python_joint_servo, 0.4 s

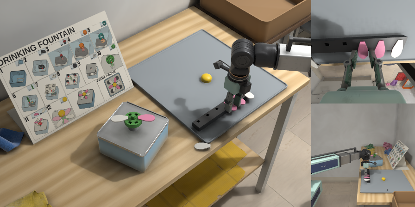R joints 49 89 82 82 0 -89 42, 458 -470 44, 0 0 -100, -100 1 0, 33. Torso joints 596. Base. Camera 1320 125 1109, -45 -52 -72, -76 65 0
arm.servo_j([0.856, 1.548, 0.082, 0.082, -0.001, -1.553, 0.726])
arm.gripper.move(0.033)
torso.move(0.596)
base.move(0.000, 0.000, 0.000)

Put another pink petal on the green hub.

arm.gripper.move(0.000)
